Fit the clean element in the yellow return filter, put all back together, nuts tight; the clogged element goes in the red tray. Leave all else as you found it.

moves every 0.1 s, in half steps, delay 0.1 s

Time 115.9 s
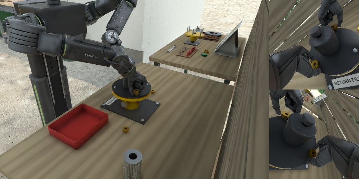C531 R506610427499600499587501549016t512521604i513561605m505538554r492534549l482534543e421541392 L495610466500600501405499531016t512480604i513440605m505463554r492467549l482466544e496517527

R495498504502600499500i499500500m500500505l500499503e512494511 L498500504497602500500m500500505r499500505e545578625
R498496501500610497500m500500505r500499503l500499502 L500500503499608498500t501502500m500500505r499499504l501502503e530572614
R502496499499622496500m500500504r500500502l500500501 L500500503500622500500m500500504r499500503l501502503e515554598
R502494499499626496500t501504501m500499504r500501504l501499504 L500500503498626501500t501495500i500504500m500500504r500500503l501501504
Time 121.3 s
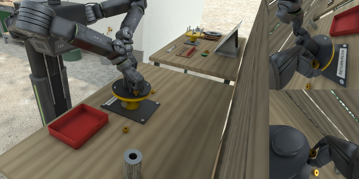C531 R506610428499600501590501456018t512518604i512562605m505536561r491534554l482533549e426532398 L494610468500600503474497596018t513482604i513438606m506464560r492466554l482466548e505531553

R498496501499592498500t500504500 L503494495494588502500e507530515
R496498501500564500500t500502500i500496500e542492548 L503494495494560502500t500499500i500506499e514558519
R497500503500514500500t501508498i501491498m500501499r500500499l500500499 L500496497496512501500t500495499i501511498m500500499r500500499l500500499
R498500501498464501500t502513496i502485496m500500497r500500497l500500498e484496485 L498498501500464500500t501488497i502515496m500500497r500500497l500500498e491462484
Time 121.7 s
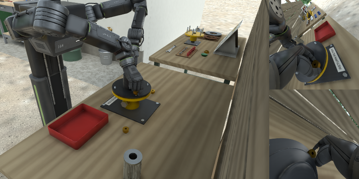C531 R506609428501600500559500420014t511521605i512560605m505536562r491534555l482533550e435533406 L495609467500600501520499598013t513478604i513441605m506463562r492466556l482467550e505533556

R497498500500434500500 L496500501500434500500t501485495i502517495
R496498498500408500500t502507498i501493499m500500497l501500498 L493500501501410502500t501487496m500500497l501500498
R497498500500388500500t500505499i501495500m500500497r500500498l501500498 L496500501500388500500m500500497r500500498l501500498e512536490
R497498503500380500500t498507498i501493499r500500498 L500498500497378497500r500500498
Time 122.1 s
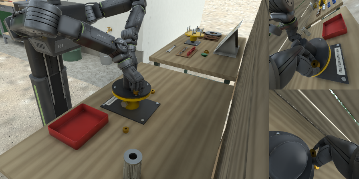C531 R506610428500600500586500449012t514523604i513558605m505536558r492534552l482533548e431532402 L495610467499600502481498598010t511475604i512442605m506463559r492466553l482467547e504530555

R496498501500382500500t498509498i501491498m500500497r500500498l500500498 L500496500496378495500t504489497m500500497r500500498l500500498e510526438
R497498500502388499500t499511497i502489497r500500498l500500498e467518471 L500496500496386495500r500500498l500500498e503508418
R500498500502392499500t499511497i502486496m500500497r500500498 L498498501497392497500e492476402
R500498500503396497500i503485496r500501498l500501498 L497498500499396498500t500488496m500500498r500500498l500499498e475450385
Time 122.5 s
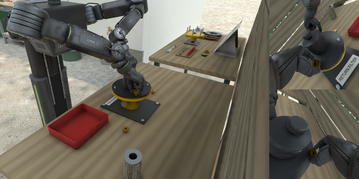C531 R505610428498600499599502515010t513525603i513559605m505536555r492534550l482533545e422533395 L495610467499600500422499563010t514476604i513442605m506463555r492466550l482467545e506535547

R500498500503394497500t500513496i503483495m500501498 L497498500502392499500e457430373
R498498501503382497500r500501499 L498498501502382499500e435420360
R498498501503368497500r500501499l500501499 L498498504502370499500m500499499r500499499l500499499e416420359
R497498503504358499500 L498498504502362499500e404430364
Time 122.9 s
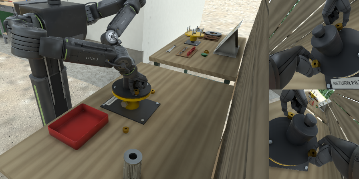C531 R506610427499600499569502572011t513524604i514558605m505537553r492535548l482534544e421547391 L495610467499600500400499503010t513476604i513443605m506463554r492466549l482466543e500525527

R495498504504390499500t500508498i501490498 L498498504500392497500t500492498i502510498e420452400
R497498505503476497500t500501500i500498500l500499500 L497496503500478497500t499498500i500501500m500501500r500501500l500501500
R498498504499562498500t500499500i500501500r500499501 L498498504500562500500t499500500i499499500m500501501r500501501e498478523
R497498503497616500500t500498500 L495498504500616500500t500501500i499498500e548508580
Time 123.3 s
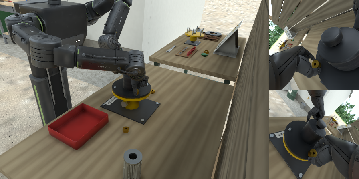C531 R506610427500600500530500595012t512524604i514559605m505537553r492535547l482534543e430556397 L495609467500600500409500459012t513478604i513443605m506463553r492466548l482466543e487514510

R498496504499630498500t501498500i500501500 L495498504500630500500t500501500i500497500e571532610
R500496506503622497500e472398492 L497498503500622500500t500502500
R500498506503608497500 L501498502497608500500i501499500e556540611
R495498504503598497500e509406529 L498500501497600500500l500500501e554554615
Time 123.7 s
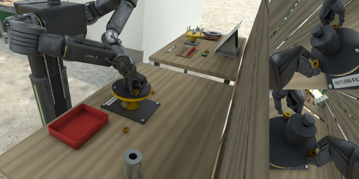C531 R506610428499600499586502551015t513521604i514561605m505537553r492534548l482534543e421544391 L495609467500600501404499529015t514479604i512439605m506463554r492466549l482466543e495516524

R494498502502598499500i500499500e510460518 L497498503497600500500t499502500m500500504r500500502e552574624
R497496503502602499500t500498500m500499503r500500502l501500501e512506508 L498498504499602498500t499502500m500500505r499499504l500501504e541574621
R501496502500612497500 L500500503500612500500t499502500m500500505l500501503e526564613
R502494499499626496500i499499500m500499505r500499503l500500504 L500502503500624500500t500501500i500501500m500500505r500500503l501501505e511542586
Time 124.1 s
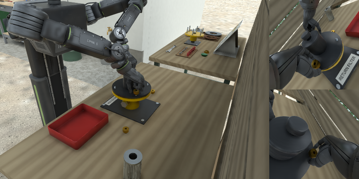C531 R505610428498600500600502495016t513521604i514562606m505537554r492534549l482534544e422534394 L495609467500600501437499578018t513481604i513438605m506464558r492466551l482467546e503526544

R500496500499622496500t500503501i499500500m500500507r500499506l500499506 L498500501498622501500t500496500i500505500r500501503e497500545
R500496500497608497500 L500496500496606501500e493484514
R498496501499592498500e555498555 L502492496493588501500i500501500r500500502e505516512
R497498503499574498500t500503499i500494499 L500492494494570500500t500499500i501504499e514556519
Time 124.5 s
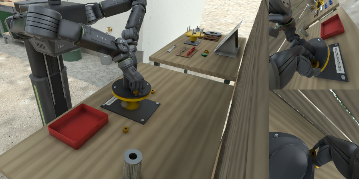C531 R506610428500600501579500439015t512521605i513561606m505536561r492533555l482533549e430535400 L495610468500600503494497600016t513479604i512438606m506464562r492467555l482468549e504529554

R497498503497524500500t502509497i501488497m500500498r500501498l500500499 L500496497496524501500t500497500i501507499r500499500
R498498501498470501500t502515495i502483495m500500497r500500497l501500498 L498498501498472501500t500490498i501513497m500500498r500500498l500499499e501510504
R497498500500430500500t502515496i502485496 L496498501500430500500i501512497m500500497l500500498e500506503
R497496500500402500500i502485496m500500497r500500498l501501498e448496452 L494498500502402499500t500490497i502515496r500500498l501500498
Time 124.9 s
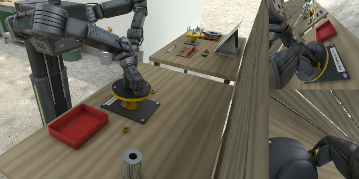C531 R506610428500600500568500427011t512523604i513557605m506536560r492534553l482533548e434535404 L495609467500600501509499600011t513476604i513441605m506464561r492466554l482467549e505533556

R497496500500384500500r500500498l501500498 L500496500499382498500t501488496i502517495m500500497r500500498l501500498
R497496503500378500500m500500497r500500498l500500498e447500456 L503494500496376498500t502488496m500500497r500500498l501500498
R497496503501382502500t500514496r500500498l500500498 L503494500495380497500t502489497i502518495r500500498l500500498
R497496503502388499500 L501494502496386495500m500500497r500500498l500500498e502494414
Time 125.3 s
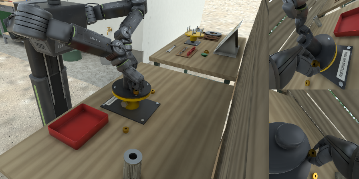C531 R506609428499600500599501484011t513524604i512558605m506536556r492534551l483533546e425534396 L495609467499600502446498584010t514475604i513442605m506464557r492466552l483467547e506538555

R500494503502394499500m500500498r500500498l500500498e477550470 L500494503497392497500t499488496i502516495r500500498l500500498e488460394
R500494500502396496500 L498494504500396497500m500500498r500500498e473434380
R498494501503392497500 L498494504502392499500e457420373
R498494501503380497500i503484495m500501498r499501499l500501499 L498494504502380499500m500499498r500499498l500499499e438416363
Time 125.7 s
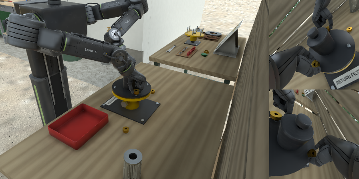C531 R506609428498600499592502539011t512524604i512558605m506536555r492533549l482533544e420540391 L495609467499600500409499542010t515476604i513443605m506464555r492466550l482467545e505533539

R497494503503366497500 L498494504502368499500e424422365
R495492504504358499500 L497494505500362497500e417436376
R495492507504378499500 L497492505500380497500e431458404
R495494507504422499500t500512496r500501499l500501499 L495492504500424497500e456478443
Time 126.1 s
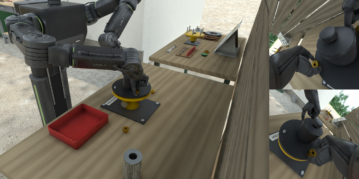C531 R506609427499600499542501591011t512524604i513558605m506537553r491534548l482534543e426554394 L495609467499600500405499470011t515477604i513443605m506463553r492466548l482466544e494520517

R498496507502464499500 Lt497485496i502516496r499499499l500499499
L497498503500490500500
hold
Rt503515496r500501499
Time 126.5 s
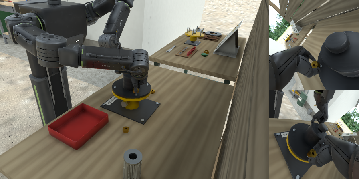C531 R506608428500600501509499600012t510523604i513556605m506537553r491535547l482535543e433557401 L495608467500600500420500440011t512477604i512444605m506463553r491465547l482465543e488517509

hold
Lt503485496i503515495r500499500
L500498503
hold
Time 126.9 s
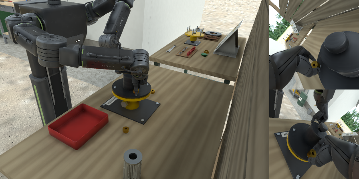C531 R506608428500600501509499600012t511523604i513556605m506537553r492536547l482535542e433557401 L495608467500600500420500440011t512477604i513444605m506463553r491464547l482465543e488517509

R498498501 L501500502
hold
hold
hold
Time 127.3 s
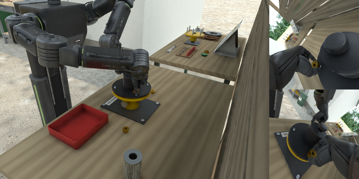C531 R506608428500600501509499600012t511523604i513556605m506537553r492536547l482535542e433557401 L495608467500600500420500440011t513477604i514444605m506463553r491464547l482465543e488517510

R497488503 L498490504e494492500
R497480500498504501500 L501480504500504500500e489480502
R498474489500516500500 L510476512500516500500e486466515
R496478474499532498500t504515496 L525476520500532500500e495466531
R497484460500550500500e463482466 L540484529500548500500e516476555
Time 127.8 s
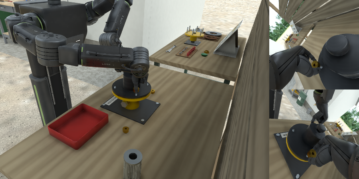C531 R506606427499600501512500599012t511523604i513556605m506537553r492536547l482535542e433555400 L496606467500600500418500442011t513477604i514444605m506463553r491464547l482465543e487514510

R498490452500562500500 L548490535500560500500e530488575
R498496446500568500500 L554496538500566500500e533492585
R500504445500570500500 L555498540500568500500e531496592
R500520442500570500500 L554500541500570500500e540512605
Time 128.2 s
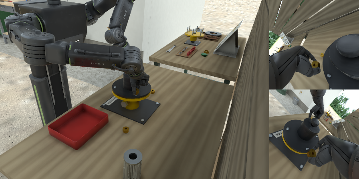C531 R506604419500600500544500590012t513523604i513556605m506537553r492536547l482535542e425552393 L504604472500600500404500471011t513477604i514444605m506463553r491464547l482465543e490510522

R503540439500570500500 L550504539500570500500t503484495e548534620
R505560438499570498500 L540518537499570498500e552558622
R509572437499570498500 L529536533499568498500e548576614
R509580437499570498500 L518550527499568498500e542586607
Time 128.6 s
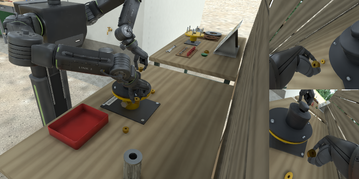C531 R507610408499600501577500564012t513523604i513556605m506537553r492536547l482535542e418552389 L513605479499600500401499513011t514477604i514444605m506463553r491464547l482465543e498514541

R508584435499570498500 L512558524499570498500e531594597
R506586439499566498500 L507562523500570500500e522594590
R505586448499558498500 L507564523500570500500e512588582
R504584465499540498500 L507564523499568498500e505582570
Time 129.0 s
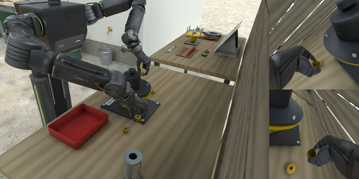C531 R508623398500600501595500533012t513523604i513556605m506537553r492536547l482535542e417554388 L515613482500600500412499547011t514477604i514444605m506463553r491464547l482465543e503529558

R501578480499524498500 L508566522499568498500e501574562
R501558492 L507568520497564500500e498566547
R497536497 L507572518498556501500e499560530
R497516500 L503572513498538501500e502560511
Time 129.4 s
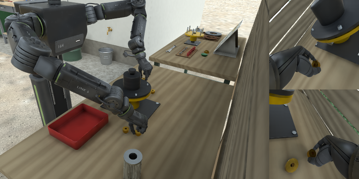C531 R510638392500600501600500510012t513523604i513556605m506537553r492536547l482535542e421558391 L517626486500600501442500581011t514477604i514444605m506463553r491464547l482465543e504542569

L501566507499522498500e504560502
L498552504e504548499
L498534501e500538500
Le500522497
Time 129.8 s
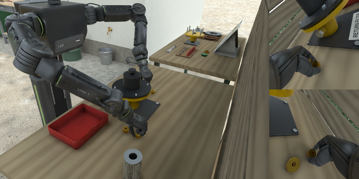C531 R510640392501600500600499509012t513523604i513556605m506537553r492536547l482535542e421560391 L518638488500600500457500590011t514477604i514444605m506463553r491464547l482465543e504552571

L497504500
Rt501515496
hold
hold
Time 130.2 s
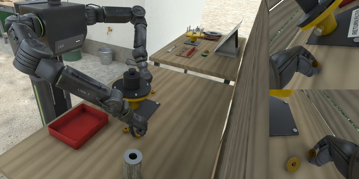C531 R510640392501600500600499509012t513523604i513556605m506537553r492536547l482535542e421560391 L518640488500600500457500590010t514477604i514444605m506463553r491464547l482465543e504555572

Rt501508498i501493498 Lt500492498i500508498
Rt501500500i500499500e501506502 Lt500501500i500501500e498508501
Rt500499500i500501500 Li500499500
R498496501t500498500i500501500 L498498501t500501500i501499500
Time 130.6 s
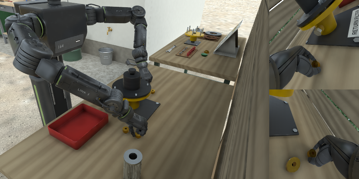C531 R510640392501600500600499509012t513523604i513557605m506537553r492536547l482535542e421560391 L518640488500600500457500590012t514477604i513443605m506463553r491464547l482465543e504555572

R496486501t500498500i500502500 L500484500t500502500i500498500e498500504
R494472502t500497500i500502500 L500464500t500503500i500497500e496490511
R482448507500502500500t500497500i500503500 L501432502500504500500t500506500i500495500m500501503r500500501l500500502
R468428512t500496500m500499503r500500501l500499501 L507402505500506500500t499505500i500496500m500501506r500503503l500501502e488456526
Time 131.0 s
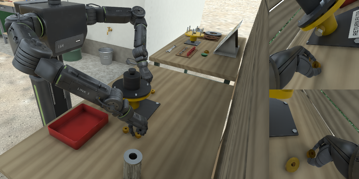C531 R509638392501600500600499509016t513520604i513560605m506537553r492536547l482535542e421559391 L518638488500600500457500590015t514480604i513441605m506463553r491464547l482465543e503555573

R449412520500504500500m500500505r500498505l500498504e445436470 L511378506500510500500m500501507r500502505l501502505
R432404525i499501500m500500506r500499504e425442465 L515364508500512500500t499501500i499499500r500501503l500501503
R421398528501506502500i499501500m500500505r500499506l501499505e413442467 L518356508500514500500m499500504r500500502
R415398531501506502500m500500504e410446472 L518352508501516502500r500500502l500500501
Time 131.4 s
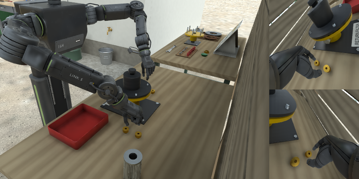C531 R502625395501600500600499507021t512516604i513562605m506537557r492534550l482533546e412548386 L520619489501600500461500592021t513484604i513437605m506464560r491466552l482467547e501546579

R414398532501506502500m500500503r500499504l501500503e404464474 L518356508501516502500
R414400532500506500500r500500502e402476479 L518366508500514500500r500500502l501500501
R415404531500506500500r500500501l500500501e409476486 L514390507500512500500r500500502l501500501
R421412528501506502500m500500501e420478493 L508420503498508501500l500500501
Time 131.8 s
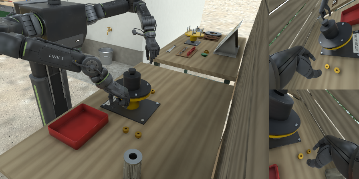C531 R488608400501600500600499504021t512516604i512562605m506537561r492534555l482533549e396540381 L524595490500600500470500595021t513484604i513437605m505464562r491466554l482467548e497537583

R437428522 L503454503l500500501
R456448517500502503500 L501480502500502500500l500500501
R474470509
hold
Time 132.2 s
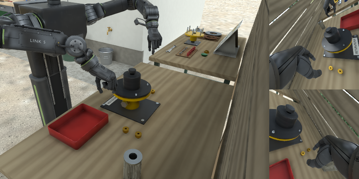C531 R477595403501600500600499501021t512516604i512563605m506537562r492534555l482533550e383537380 L525585491500600500473500596021t513484604i513437605m505464562r491466555l482467549e496535584

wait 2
Ll500500501
hold
Lt499501500i500499500m500500501
Lt499506501i501492501m500499510
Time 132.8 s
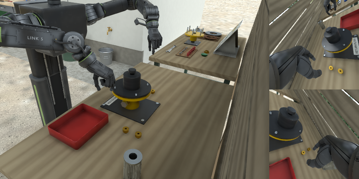C531 R476593404500600500600500501021t512516604i512563605m506537562r492534555l482533550e382537380 L525585491500600500473500596021t513484604i513437605m505464562r491466555l482467550e496535584

Lt499515501i503484501m499490528
Lt500522500i503481500m499466540
Lt501520498i505483498m500450531
Li505489498m501460516
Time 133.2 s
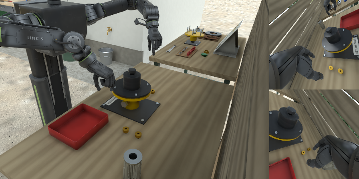C531 R476593404500600500600500501021t512516604i512563605m506537562r492534555l482533550e382537380 L525585491500600500473500596048t512498606i515421607m504454591r491466555l482467550e496535584

Lm502475502
hold
hold
hold
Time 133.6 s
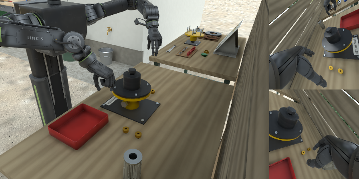C531 R476593404500600500600500501021t512516604i512563605m506537562r492534555l482533550e382537380 L525585491500600500473500596080t513510603i520412605m505411606r491466555l482467550e496535584

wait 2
Rt500499500i500502501m500500501
Rt500493501i502509501m499501511
Rt500483501i504518501m498513530
Rt500478500i505520500m499539540
Rt500480498i505517498m500544530
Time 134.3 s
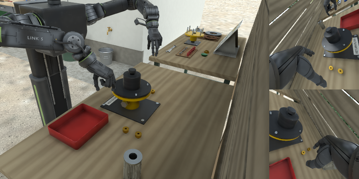C531 R476593404500600500600500501034t512509605i514572606m505538576r492534555l482533550e382537380 L525585491500600500473500596080t513510603i520412605m506410606r491466555l482467550e496535584

Ri504509498m501537512
Rm501522501
hold
hold
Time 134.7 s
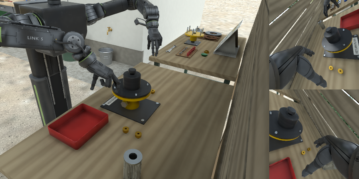C531 R476593404500600500600500501081t512490603i519588604m505585605r492534555l482533550e382537380 L525585491500600500473500596080t513510603i520412605m506410606r491466555l482467550e496535584

hold
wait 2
L490498488t500491502i500505501m500505500
L478498469t500485502i500510501m500510500
L463498439t499485501i500511500m500511500
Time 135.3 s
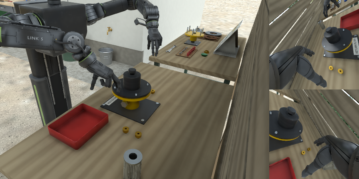C531 R476593404500600500600500501081t512489603i520589604m505590605r492534555l482533550e382537380 L525585490500600500473500596080t513509604i520414605m506411606r491466555l482467550e496535584

L450498414t499490500m500511500
L439498399t500499499i500507499m500510500e525464410
L434498393t500497500i500503500m500505500e523462398
L433498391t500499500i500499500m500501500e518464392
